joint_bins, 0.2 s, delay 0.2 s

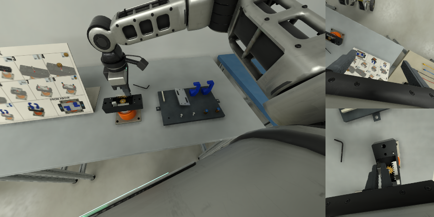R joints 102 15 -105 91 97 -78 -2, 451 -18 139, 7 -2 -100, -97 24 -7, 8. L joints 2 142 16 78 141 -111 5, 325 392 494, 0 0 -100, 0 100 0, 110. Torso joints 454. Base. Head -23 54. Camera 107 -28 457, 54 -23 -81, -39 -92 0

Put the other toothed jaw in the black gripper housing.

130 127 125 136 117 129 140 0 128 128 128 128 128 128 128 255 128 128 128 128 128 128
